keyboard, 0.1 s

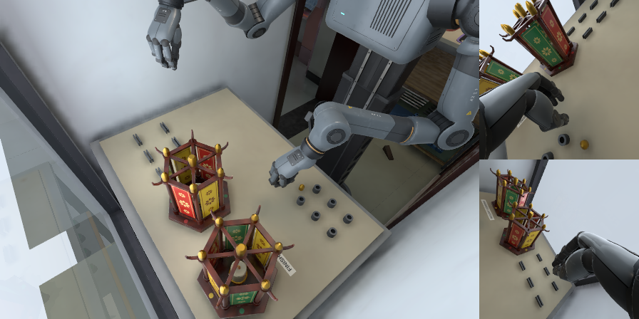R -172 412 649, 1 100 0, -40 0 -92, 0, tips 17 41 123, 24 53 125, 6 50 124, -13 41 61. L 162 646 430, 12 99 6, 93 -13 35, 28, tips 17 -25 123, 26 -69 125, 6 -69 124, -13 -41 67. Base. Camera 748, 3 79 61, 100 -4 0

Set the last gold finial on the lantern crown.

L> d16 f10 w3 e1 l1
